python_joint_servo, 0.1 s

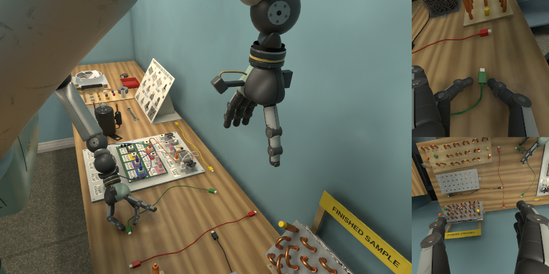R joints 141 20 -127 94 -72 46 65, 541 -147 522, 0 0 -100, 0 100 0, 126, tips 0 -75 145, 23 74 147, 0 74 147, -23 74 147. L joints 23 67 -88 107 -7 6 95, 292 163 23, 17 -73 -66, -97 1 -26, 26, tips 0 22 145, 23 -101 131, 0 -21 146, -23 -101 130. Torso joints 926. Base. Camera 262 -539 807, 34 78 -53, 92 -38 5
right.servo_j([2.458, 0.347, -2.221, 1.633, -1.253, 0.798, 1.138])
right.gripper.move(0.126)
right.move_thumb(0.000, -0.075, 0.145)
right.move_index(0.023, 0.074, 0.147)
right.move_middle(0.000, 0.074, 0.147)
right.move_ring(-0.023, 0.074, 0.147)
left.servo_j([0.397, 1.162, -1.542, 1.872, -0.124, 0.112, 1.660])
left.gripper.move(0.026)
left.move_thumb(0.000, 0.022, 0.145)
left.move_index(0.023, -0.101, 0.131)
left.move_middle(0.000, -0.021, 0.146)
left.move_ring(-0.023, -0.101, 0.130)
torso.move(0.926)
base.move(0.000, 0.000, 0.000)

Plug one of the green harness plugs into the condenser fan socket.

right.servo_j([2.458, 0.347, -2.222, 1.632, -1.253, 0.798, 1.137])
left.servo_j([0.321, 1.174, -1.546, 1.899, 0.032, 0.076, 1.587])
left.move_index(0.023, -0.103, 0.128)
left.move_middle(0.000, -0.022, 0.146)
left.move_ring(-0.023, -0.102, 0.129)
